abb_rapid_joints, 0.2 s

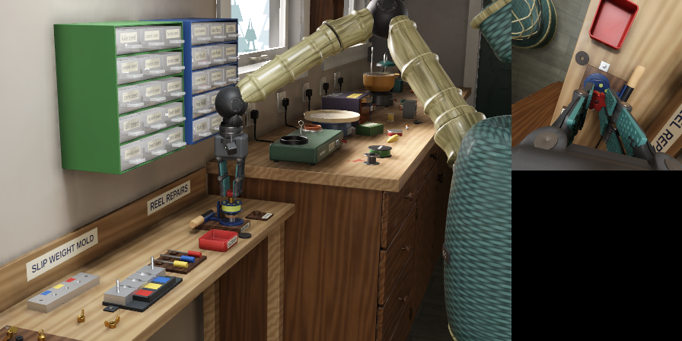R joints 155 36 12 106 -46 -60 -56, 691 -391 114, 0 -1 -100, 98 -21 1, 21. Torso joints 411. Camera 536 1450 606, 5 -97 -23, -100 -5 1
MoveAbsJ [154.6,36.4,11.6,106.3,-45.6,-59.6,-55.9], vmax, fine, tool0;
g_MoveTo 21.3;
Set_torso [411.0];

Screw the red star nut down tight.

MoveAbsJ [154.7,35.7,10.9,106.2,-44.8,-59.1,-53.2], vmax, fine, tool0;
g_MoveTo 0.0;
